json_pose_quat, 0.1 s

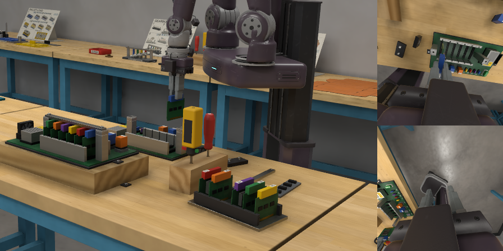R 157 -478 1128, 0 0 -100, -75 -66 0, 40. L 272 65 1060, 1 2 -100, 66 -75 -1, 11. Base. Camera 625 1849 1415, -21 -95 -24, -98 21 4
{"right": {"position": [0.157, -0.478, 1.128], "rotation": [0.002, -0.912, 0.411, -0.001], "gripper": 0.040}, "left": {"position": [0.272, 0.065, 1.060], "rotation": [0.006, -0.936, -0.353, -0.006], "gripper": 0.011}, "base": [0.000, 0.000, 0.000]}

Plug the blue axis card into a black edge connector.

{"right": {"rotation": [0.001, -0.912, 0.411, -0.001]}, "left": {"position": [0.272, 0.064, 1.050], "rotation": [0.002, -0.936, -0.353, -0.006], "gripper": 0.000}}
